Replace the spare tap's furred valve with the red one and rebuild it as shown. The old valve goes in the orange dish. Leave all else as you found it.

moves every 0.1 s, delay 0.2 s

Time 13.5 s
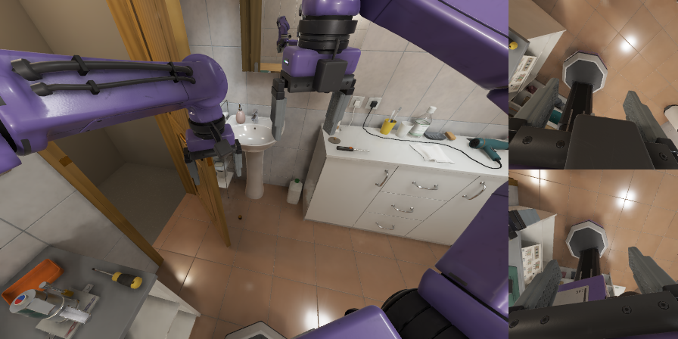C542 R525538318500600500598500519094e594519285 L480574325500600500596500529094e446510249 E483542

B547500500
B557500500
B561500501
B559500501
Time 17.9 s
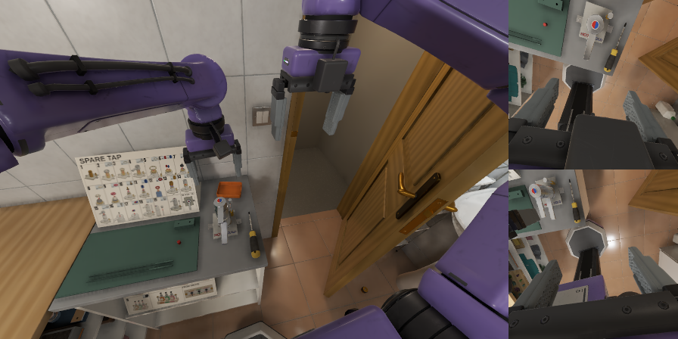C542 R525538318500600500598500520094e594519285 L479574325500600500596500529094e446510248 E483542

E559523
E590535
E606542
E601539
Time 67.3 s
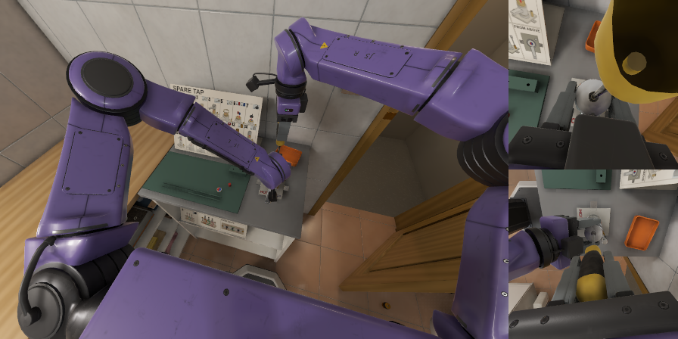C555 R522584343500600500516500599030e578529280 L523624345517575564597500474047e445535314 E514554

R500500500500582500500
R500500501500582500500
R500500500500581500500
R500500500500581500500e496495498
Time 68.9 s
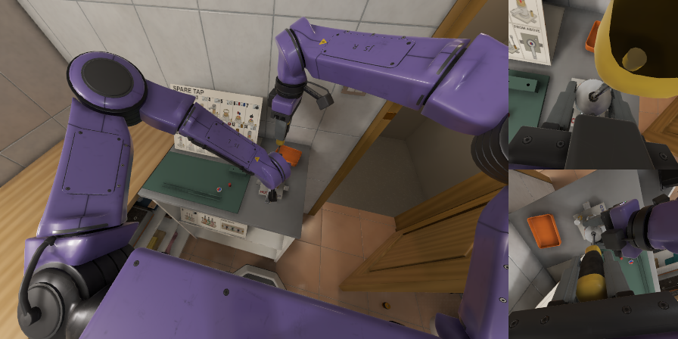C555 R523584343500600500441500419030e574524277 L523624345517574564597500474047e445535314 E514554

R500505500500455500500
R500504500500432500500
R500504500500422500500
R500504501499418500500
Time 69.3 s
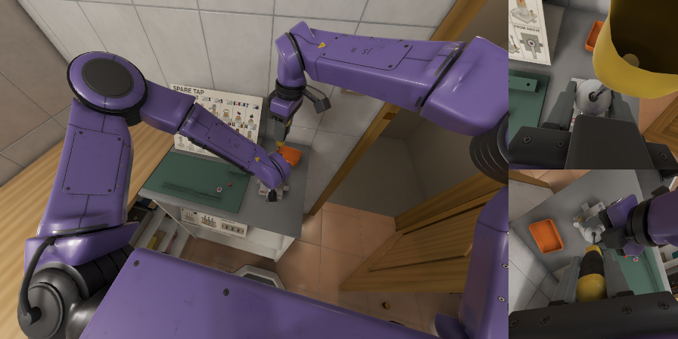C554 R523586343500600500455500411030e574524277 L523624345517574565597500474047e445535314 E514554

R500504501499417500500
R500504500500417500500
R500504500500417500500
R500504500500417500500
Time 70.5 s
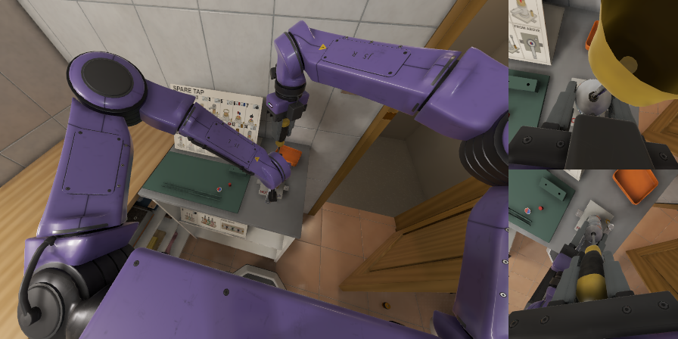C554 R522585343500600500582500558030e577528280 L523624345517574564597500474047e445535314 E514554

R501504500500417500500
R501504500500418500500
R501504500500418500500
R501504500500417500500
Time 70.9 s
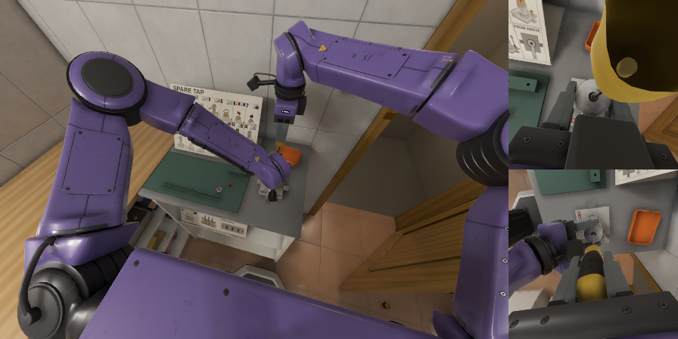C554 R522585343500600500507500600030e578529280 L523624345517574565597500474047e445535314 E514554

R501504500500421500500
R501504500499441500500
hold
hold
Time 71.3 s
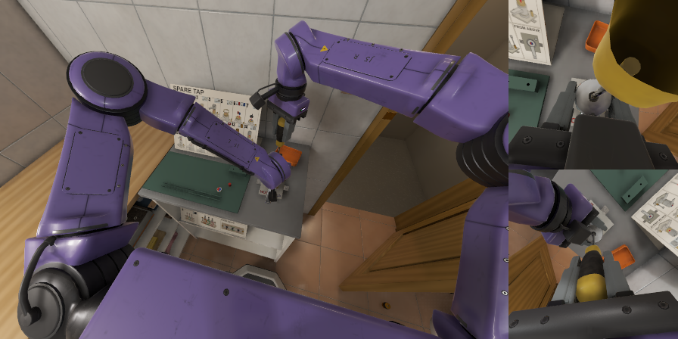C554 R523585343500600500428500570030e579530280 L523624345517574564597500474047e445535314 E514554

R500504500
hold
hold
R500499500500499500500
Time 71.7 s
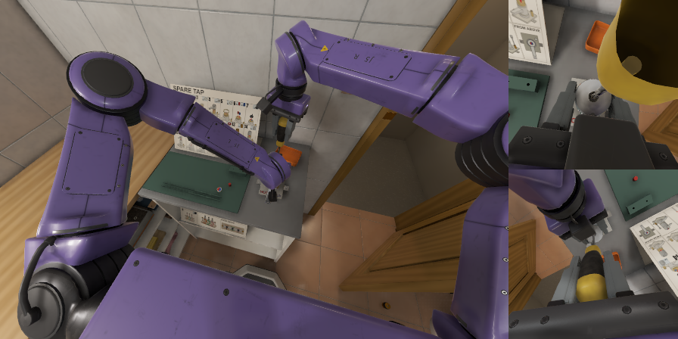C554 R523585343500600500416500555030e579530281 L523624345517574564597500474047e445535314 E514554

R500496500500503500500
R500495500500523500500e497494498
R499495500500548500500
R499497499500568500500
R499499499500578500500
R499499500500581500500
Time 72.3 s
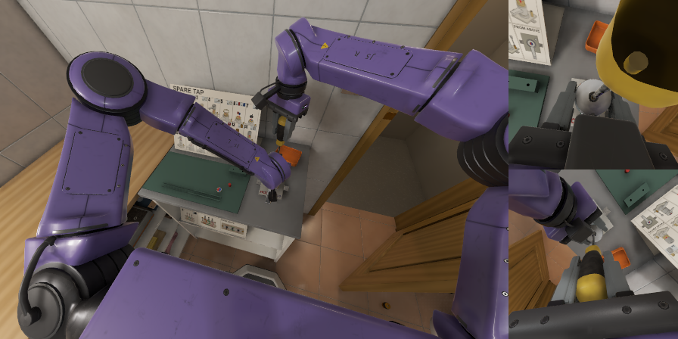C555 R523584343500600500435500576030e578530280 L523624345517575564597500474047e445535314 E514554

R500499501500581500500
R500499501500581500500
R500500501500581500500
R500500500500582500500e497496498
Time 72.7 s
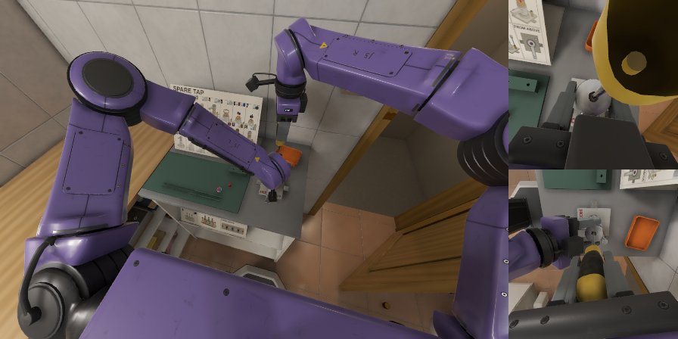C555 R522584343500600500527500596030e578529280 L523624345517575564597500474047e445535314 E514554

R500500500500582500500
R500499500500582500500
R500500500500581500500
R501500500500581500500
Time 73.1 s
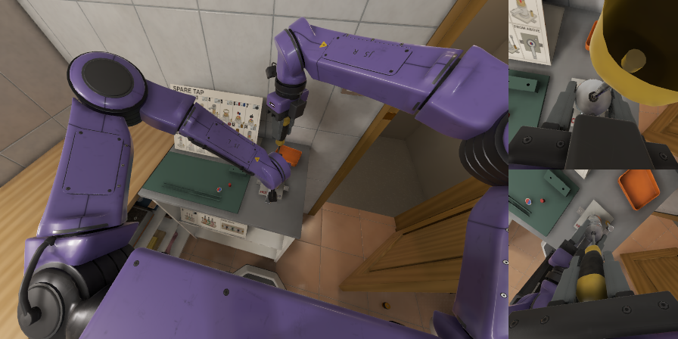C555 R522584343500600500587500550030e577528279 L523624345517575564597500474047e445535314 E514554

R501500500500582500500
R501499500500582500500
R501499500499582500500e495495497
R500499500499581500500
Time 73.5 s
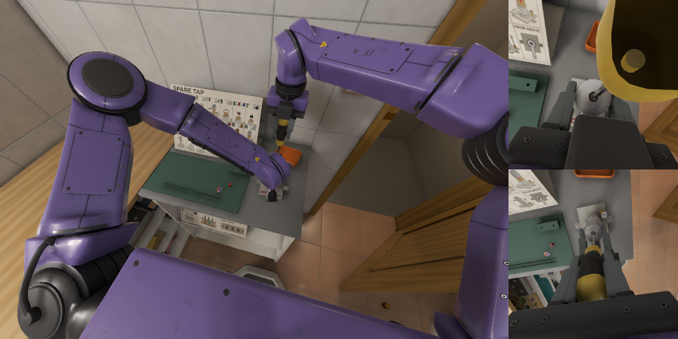C555 R523584343500600500593500464030e577527279 L523624345517574564597500474047e445535314 E514554

R500500500499581500500
R500500500500582500500
R501500499500582499500
R501500499500582500500
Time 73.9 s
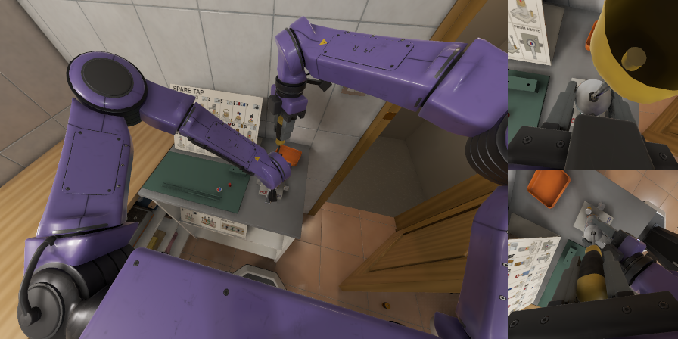C555 R523584343500600500531500405030e575526278 L523624345517574564597500474047e445535314 E514554

R500500498499577500500
R500504499500557500500
R500507499500529500500
R500507500500489500500
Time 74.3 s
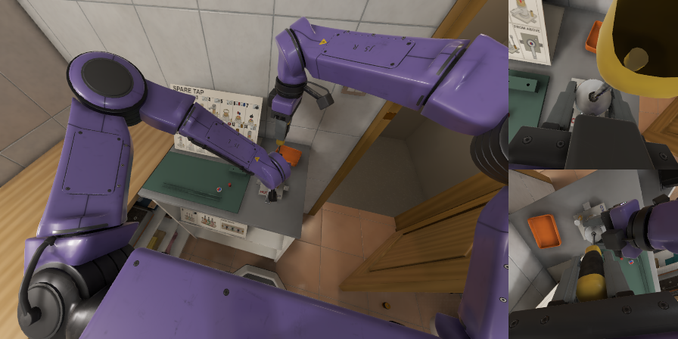C555 R523584343500600500447500415030e574524277 L523624345517574564597500474047e445535314 E514554

R500505500500456500500
R500505500500434500500e502504503
R500504501499424500500
R500504501499421500500
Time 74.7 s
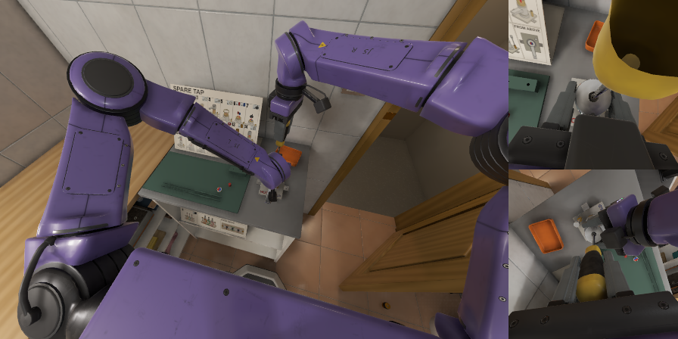C554 R523585343500600500455500411030e575525277 L523624345517574565597500474047e445535314 E514554

R500504500500420500500
R500504500500420500500
R500504500500419500500
R500504500500419500500
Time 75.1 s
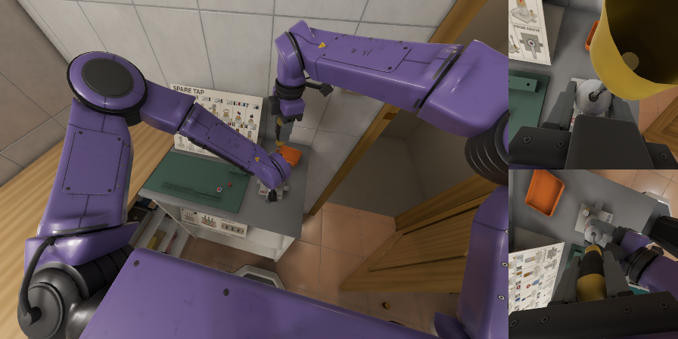C555 R523585344500600500536500407030e575526278 L523624345517574564597500474047e445535314 E514554

R499504500500419500500
R500504500500420500500
R500504500500420500500
R500504500500420500500
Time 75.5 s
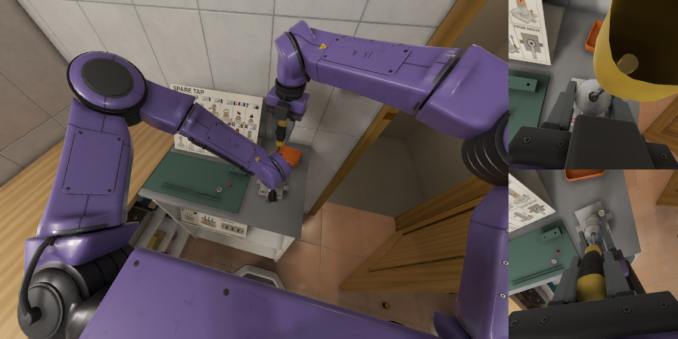C554 R522585343500600500595500468030e577527279 L523624345517574564597500474047e445535314 E514554

R500504500500419500500
R500504499500419500500
R500504499500419500500e501501501
R500504499500419500500
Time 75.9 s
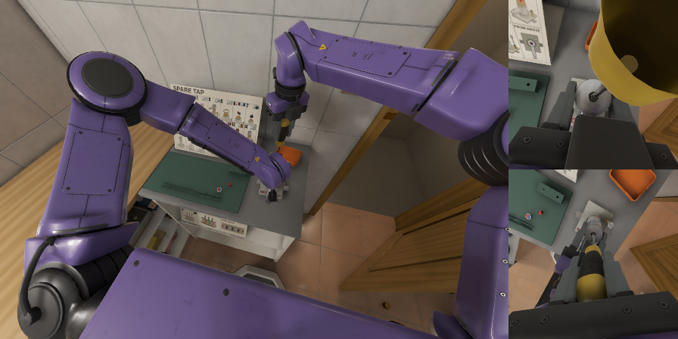C554 R522585343500600500586500551030e577529280 L523624345517574565597500474047e445535314 E514554

R501504500499420500500
R501504500499420500500
R501504500499420500500
R501504500500419500500
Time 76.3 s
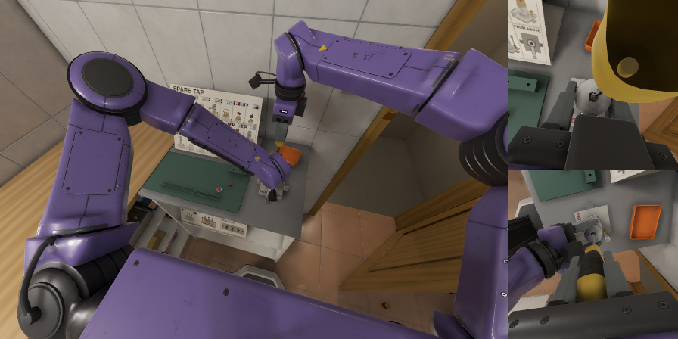C554 R522585343500600500517500599030e578529280 L523624345517574565597500474047e445535314 E514554

R501504500500419500500
R501504500500419500500
R501502500500423500500
R500496500500443500500
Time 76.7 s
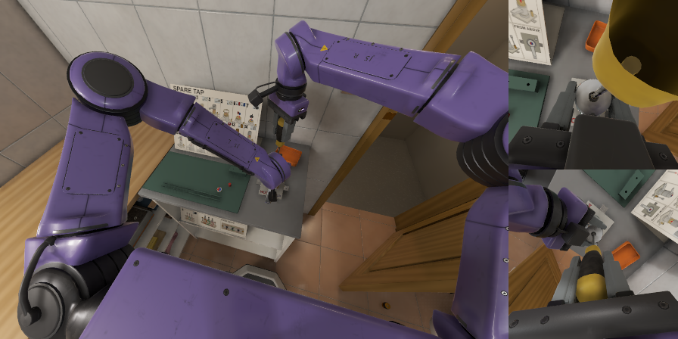C554 R523585343500600500428500570030e579530280 L523624345517574565597500474047e445535314 E514554

R500489500
R500482500
R500478500
R500483499
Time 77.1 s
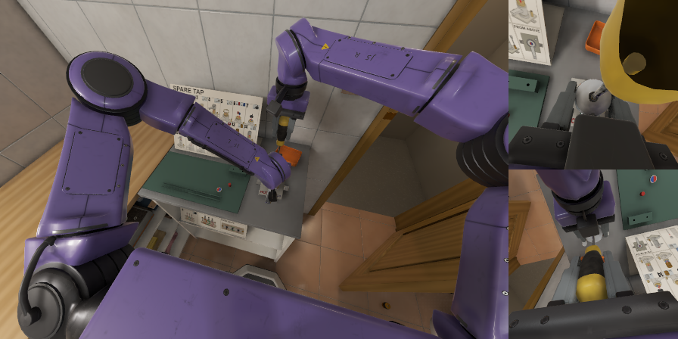C555 R523584343500600500404500528030e579530280 L523624345517575564597500474047e445535314 E514554

hold
R500496500
hold
hold
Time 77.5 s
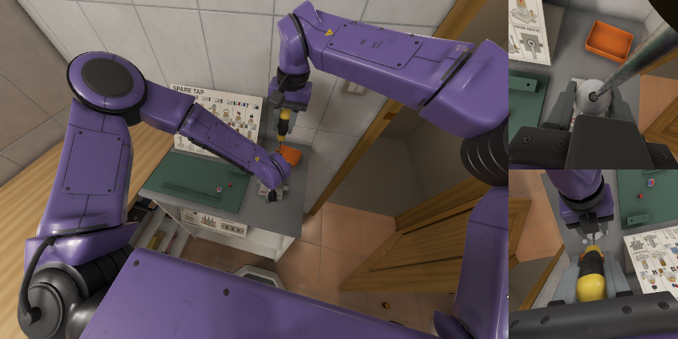C555 R523579343500600500404500527030e578528279 L523624345517574564597500474047e445535314 E514554

hold
L500498500
L500496500
L500493500
L500492499
L500492499
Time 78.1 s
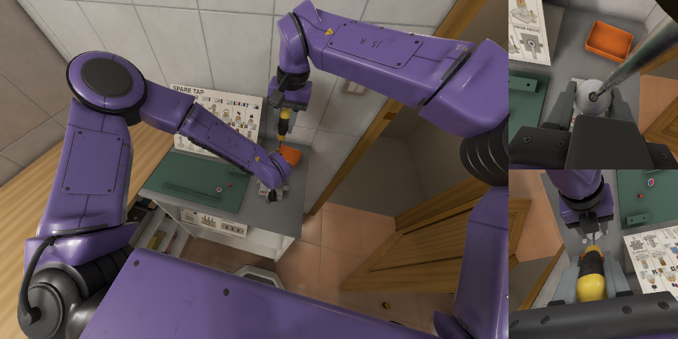C555 R523579343500600500404500527030e577528279 L523624345517575564597500474047e445535314 E514554

L500492499
hold
L500496500
hold
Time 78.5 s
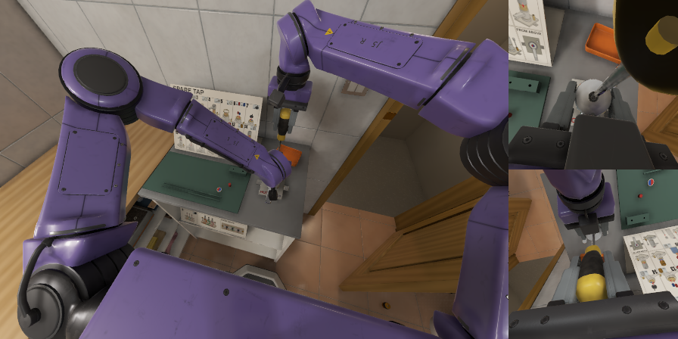C555 R523579343500600500404500527030e577528279 L523621345517575564597500474047e444533313 E514554

hold
hold
R509490500500511500500
R520482499500524500500 L500498499
R539478493500542500500 L499491500
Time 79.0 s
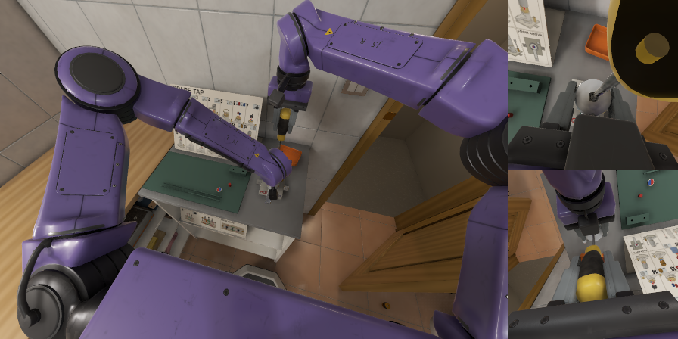C555 R523579343500600500404500527030e578528279 L523621345517575564597500474047e444533313 E514554

R554481484500554500500 L496483500
R562488471500562499500e551485465 L484481504500498500500
R562494459499566500500e556487458 L470485508500496500500e468494494
R552499446499568500500 L450494515500493500500e456500494
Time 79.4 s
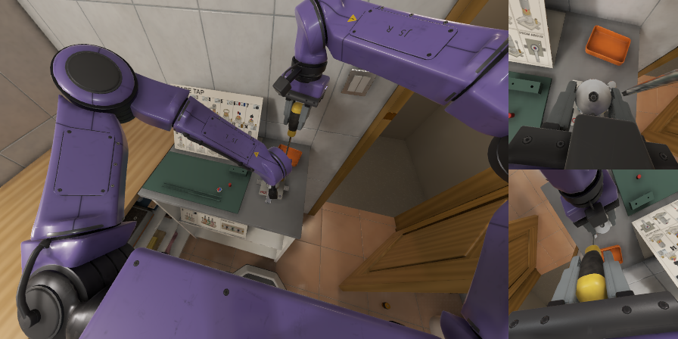C555 R532573342500600500419500559030e584525275 L523619345517574564597500474047e444532312 E514554

R540502437499568500500 L434504519500491500500e446506494
R523503429499568500500 L424513522500490500500e441510491
R509503427499566500500 L421519522500490500500e441516489
R499502434499557500500 L422523522500490500500e442521487
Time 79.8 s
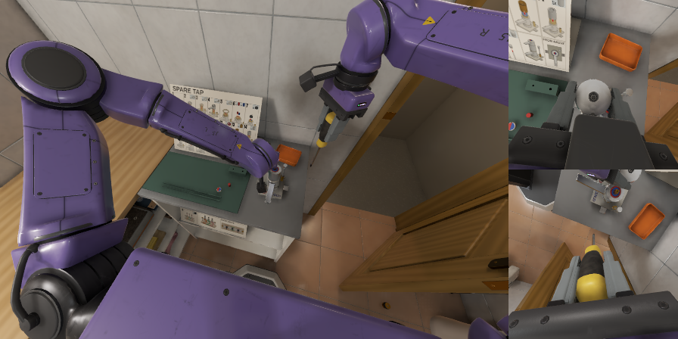C555 R550572328499600501478499598030e601522261 L510615349514574565598500479047e431531310 E514554

R494501447498546500500 L423526522501490500500e445525485
R494501466498529500500 L424531522500489501500e448527484
L425534522500489501500
R498500494499506499500 L428538522500489500500
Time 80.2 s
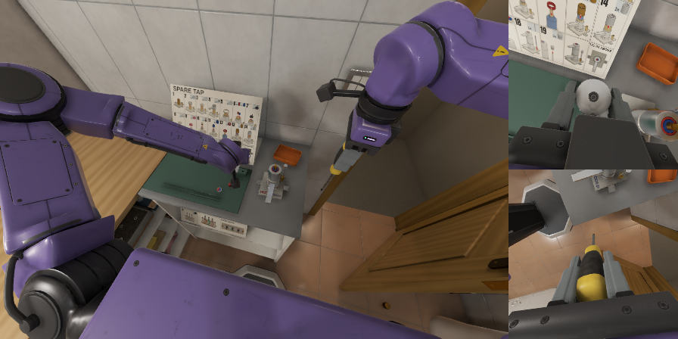C554 R552573305500600501547499588030e613522247 L483623357506574567600499491047e408539305 E514554

L431542520500490500500
L438547517500490500500
L448550513500491501500
L465548509
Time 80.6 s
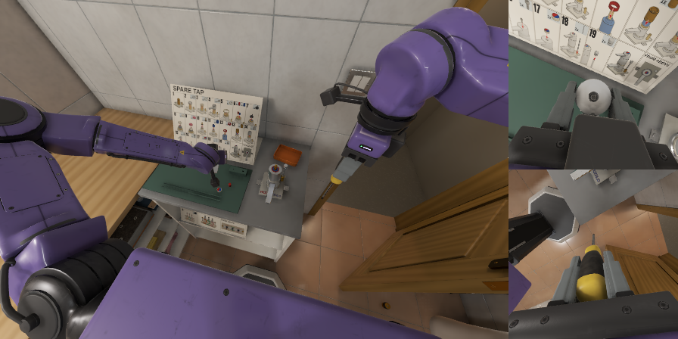C555 R551573302500600500554500584030e613522246 L463633363500574567600499501047e398546301 E514554

R500500500 L481542505500496500500
L493532502
L499521500
L501511499
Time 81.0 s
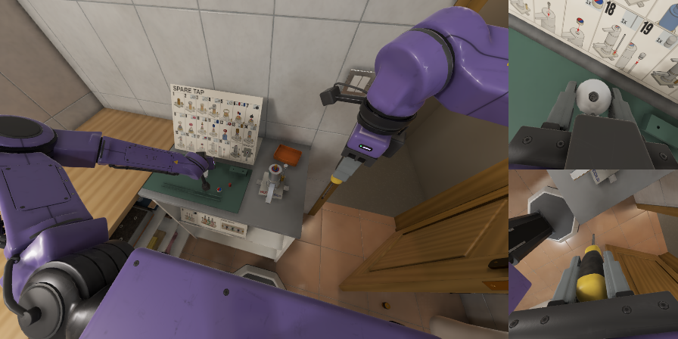C555 R551573302500600500554500584030e613521246 L450649367494574567600500509047e396554301 E514554

hold
hold
hold
L500500500500500500515
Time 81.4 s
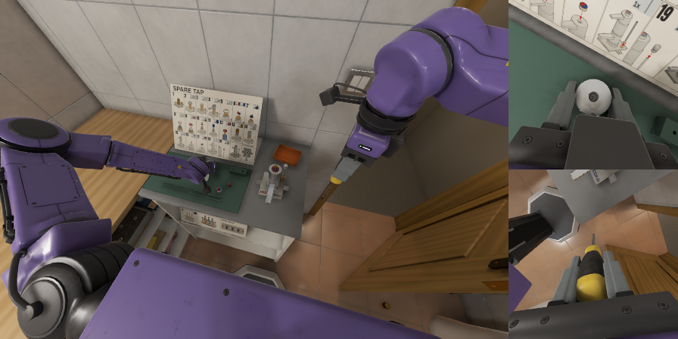C555 R551573302500600500554500584030e613521246 L449654367494574566600500510047e397556303 E514554

hold
hold
hold
L500498500
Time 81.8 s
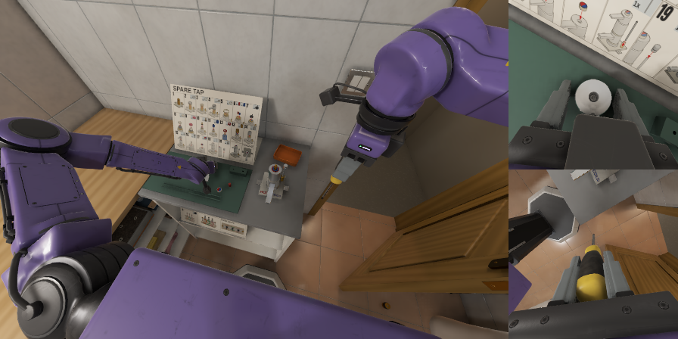C555 R551573302500600500554500584030e613521246 L449654367494574566600500510062e397556304 E514554

L500488500
L500476499
L503462498498501500500
L508455497496502500500
L523451493491504500500
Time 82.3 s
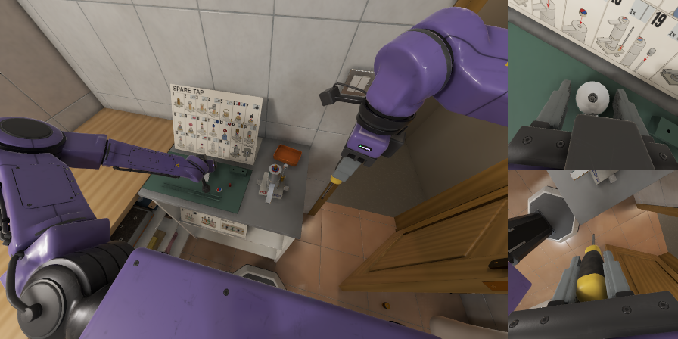C555 R551573302500600500554500584030e613521246 L449649367494575566600500510062e395554301 E514554

L539452488486506500504e514466499
L555455483482508500500e528460507
L566460479480509500500e539461513
L572465477480510500500e548463517
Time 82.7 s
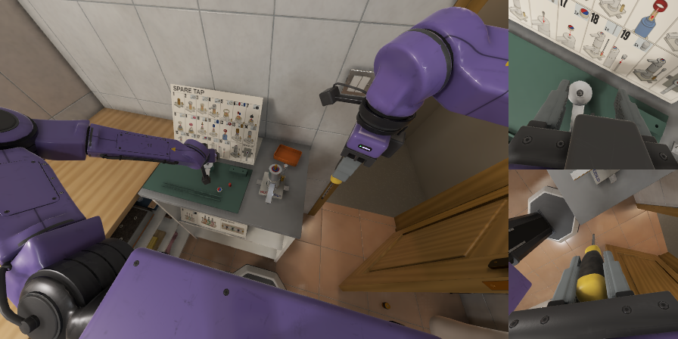C555 R551573302501600500554500584030e613521246 L456635365497580559600500505066e395547299 E514554

L575469476479510500500e552470519
L577473475479510501500e555477520
R500500500 L578476474479510501500e558485520
L579480473479510502500e561492520
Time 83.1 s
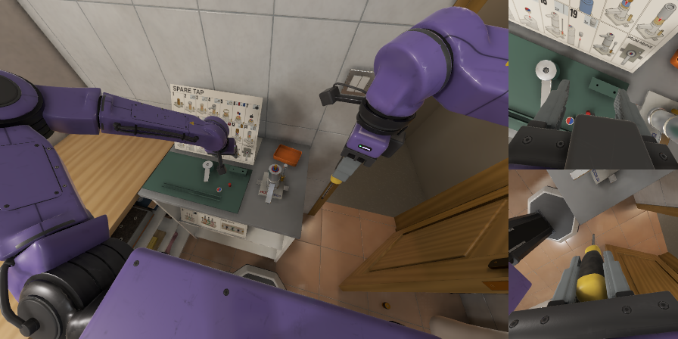C555 R551573302500600500554500584030e613521246 L478624358501591541600501495066e408535303 E514554

L580483473480510502500e563499520
L579488474480510503500e566506519
L576494475481509503500e566512517
L562503478483508502500
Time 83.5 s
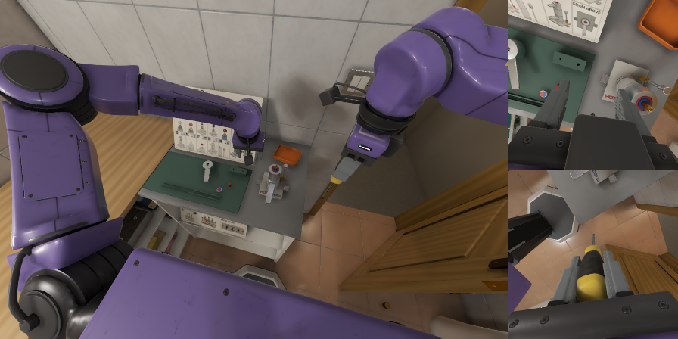C555 R551573303501600500554500584030e613521246 L502618350502598520599501485066e427531309 E514554

L546510483487506501500
L526511490492504500500
L512507495
hold
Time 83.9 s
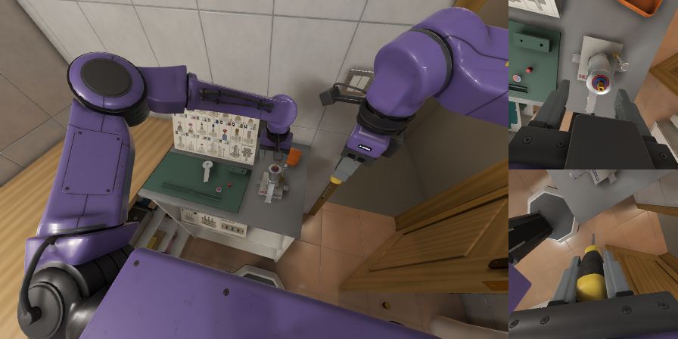C555 R551573303500600500554500584030e613521246 L521619344500600501597500476066e447536315 E514554

hold
hold
hold
L500509500
L500518501
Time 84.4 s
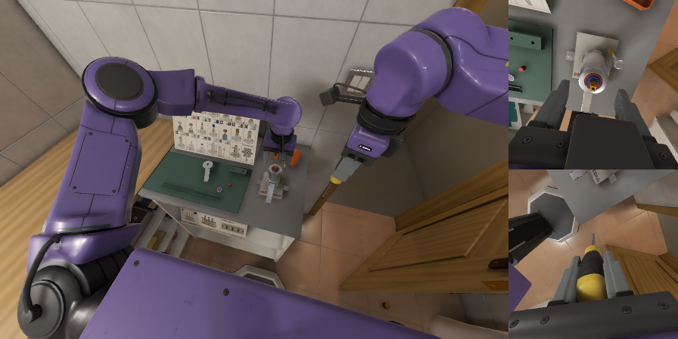C555 R551573303500600500554500584030e613521246 L523620343500600500597500475066e449537315 E514554

L500527500
L500531500e506516507
L500532500e505517507
L500529500
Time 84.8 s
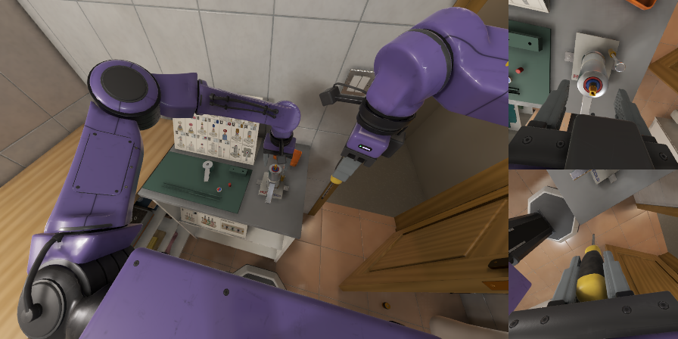C555 R551573303500600500554500584030e613521246 L523625344500600500597500475066e450540316 E514554

L500520500
L500511500500500500474
hold
hold
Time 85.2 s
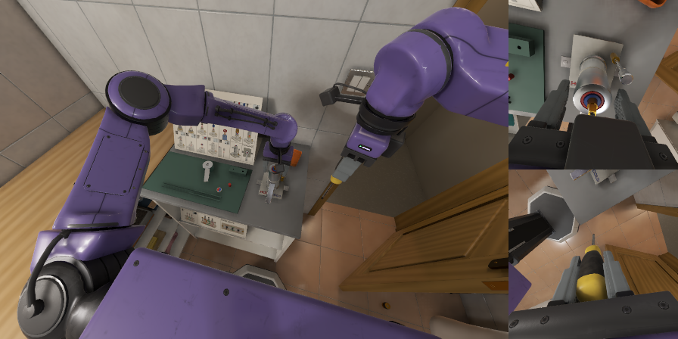C555 R551573302500600500554500584030e613521246 L523633344500600500597500475066e451543318 E514554

hold
L500499499
L500495499
L500487499
L500472499
